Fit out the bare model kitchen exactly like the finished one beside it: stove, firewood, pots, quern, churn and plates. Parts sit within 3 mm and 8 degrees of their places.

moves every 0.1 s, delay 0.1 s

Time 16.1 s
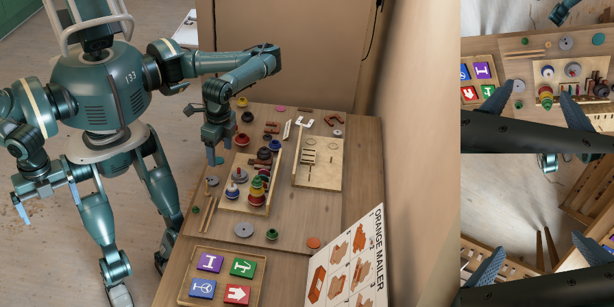C541 R388713444501600500585499553110e321643474 L493723509500600499542501591076e526682575

L531516551500479500500
L531517551500479500500
L531517552501479500500
L531516552501478500500
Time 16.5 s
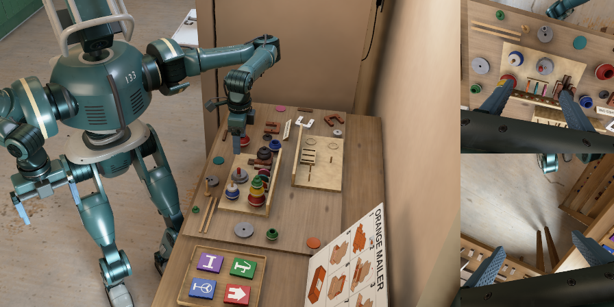C541 R388713444501600500585499553110e321643474 L507730531500600499511501599076e525689603

L531517551501479500500
L532517552501479500500
L531517552501479500500
L531517551500479499500
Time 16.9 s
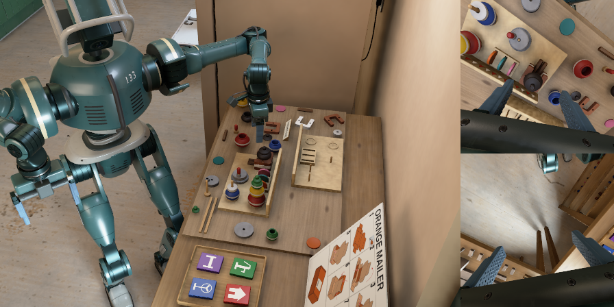C541 R388713444501600500585499553110e321643474 L521738554499600500479500598076e515693628

L532518552500478499500
Re500499500 L531517551500479500500e469505532
L531517551501479500500e472506526
L531518551500479500500
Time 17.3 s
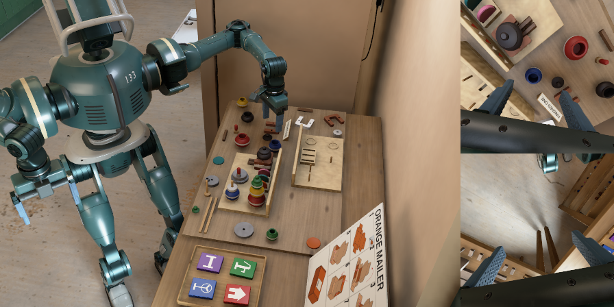C541 R388713444501600500585499553110e321643474 L537747579500600499445500583076e501695643

L531518552500479500500
L531517551501479499500
L531517550501479499500e489502507
L531519551500479500500e492504505
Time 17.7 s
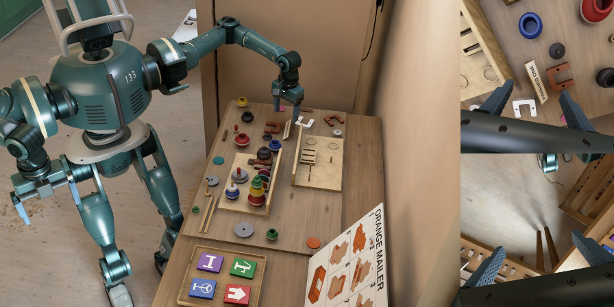C541 R388713444501600500585499553110e321643474 L551755602500600500421500561076e493695649

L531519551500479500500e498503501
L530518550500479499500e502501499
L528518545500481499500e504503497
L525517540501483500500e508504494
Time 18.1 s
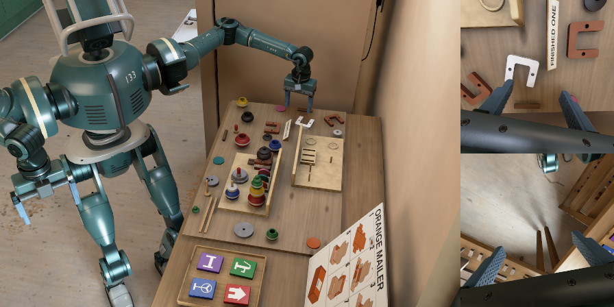C541 R388713444501600500585499553110e321643474 L562762621500600499407500538076e494696649

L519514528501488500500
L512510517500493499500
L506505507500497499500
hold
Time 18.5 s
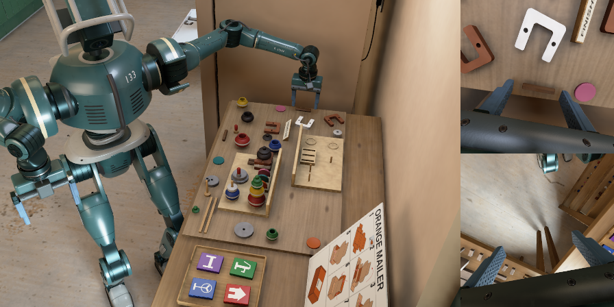C541 R388713444501600500585499553110e321643474 L568767630500600500403500526076e496697647

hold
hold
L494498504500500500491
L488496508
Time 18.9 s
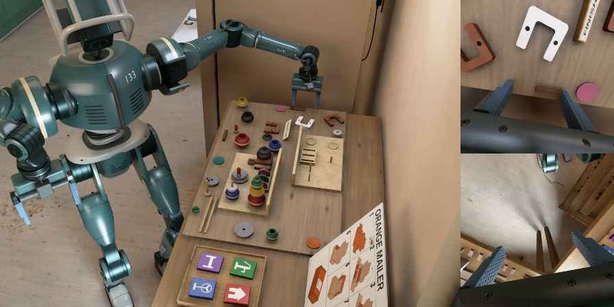C541 R388713444501600500585499553110e321643474 L566766631500600500403500526072e496697647

L485499511
L486503510
L492504506
hold
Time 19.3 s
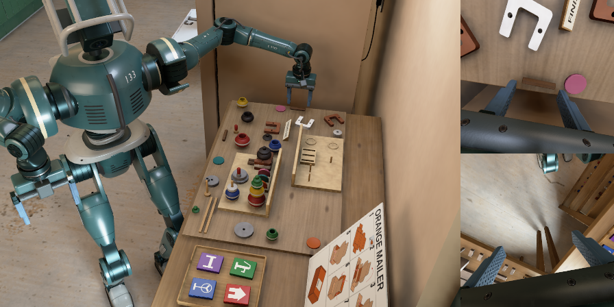C541 R388713444501600500585499553110e321643474 L562767634500600500403500526067e490696651

L500500500500499500500
hold
L500500500500500500500
L500501500
L499506499
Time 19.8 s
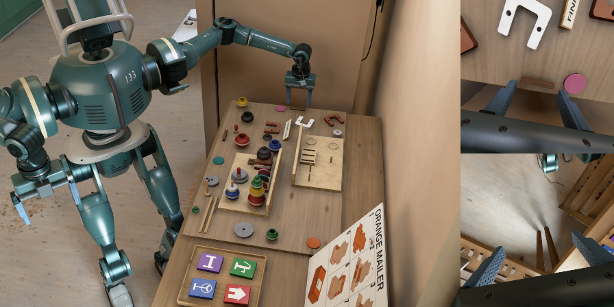C541 R388713444501600500585499553110e321643474 L562767634500600500403500525067e490696651

L499510499500499500500
L500512499e501506499
L500511500
L500506500
